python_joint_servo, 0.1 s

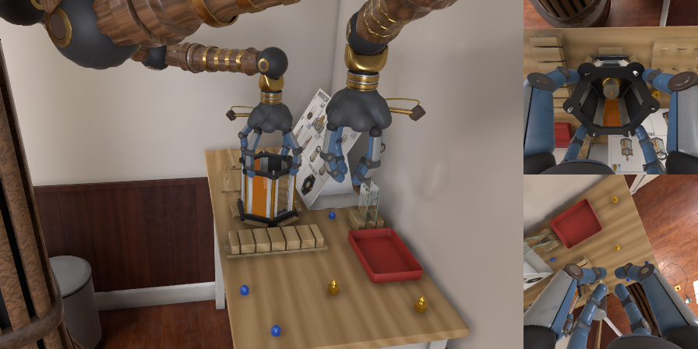R joints 70 107 -104 126 96 -68 -116, 535 -350 298, 0 0 -100, -98 20 1, 29, tips 0 -24 179, 24 0 179, 0 24 179, -24 0 179. L joints 29 66 -90 105 66 -95 2, 610 13 166, 0 0 -100, -29 96 0, 148, tips 0 85 179, 83 -1 179, 1 -82 179, -85 2 179. Torso joints 411. Camera -122 -893 694, 55 71 -44, 80 -60 3
right.servo_j([1.222, 1.872, -1.823, 2.203, 1.678, -1.194, -2.020])
right.gripper.move(0.029)
right.move_thumb(0.000, -0.024, 0.179)
right.move_index(0.024, 0.000, 0.179)
right.move_middle(0.000, 0.024, 0.179)
right.move_ring(-0.024, 0.000, 0.179)
left.servo_j([0.505, 1.152, -1.575, 1.825, 1.159, -1.666, 0.027])
left.gripper.move(0.148)
left.move_thumb(0.000, 0.085, 0.179)
left.move_index(0.083, -0.001, 0.179)
left.move_middle(0.001, -0.082, 0.179)
left.move_ring(-0.085, 0.002, 0.179)
torso.move(0.411)

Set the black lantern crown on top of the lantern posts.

right.gripper.move(0.028)
right.move_thumb(0.000, -0.024, 0.178)
right.move_middle(0.000, 0.025, 0.179)
right.move_ring(-0.025, 0.000, 0.178)
left.servo_j([0.505, 1.151, -1.576, 1.826, 1.157, -1.666, 0.027])
left.gripper.move(0.156)
left.move_thumb(0.000, 0.090, 0.179)
left.move_index(0.088, -0.001, 0.179)
left.move_middle(0.001, -0.088, 0.179)
left.move_ring(-0.089, 0.002, 0.179)
